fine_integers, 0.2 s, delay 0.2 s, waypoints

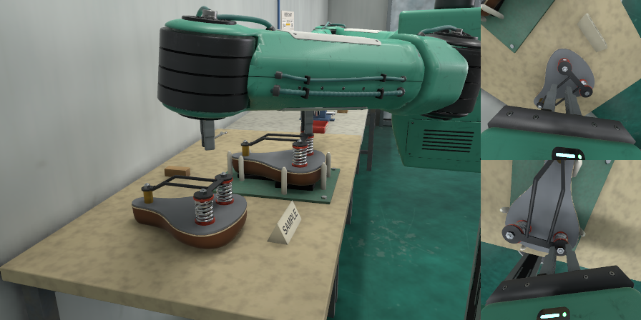R 374 -117 144, 0 0 -100, 52 -85 0, 20. L 501 228 186, 0 0 -100, -63 78 0, 17. Base. Camera 118 969 414, 37 -88 -31, -93 -38 -3
37432,-11737,14428,30243,8457,-69,1999,50116,22846,18644,-10458,29612,-42,1740,0,0,0

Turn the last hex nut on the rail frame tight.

37479,-11636,14519,23465,20939,-3,1999,50108,22902,18645,-10250,29699,41,1740,-38,-15,0
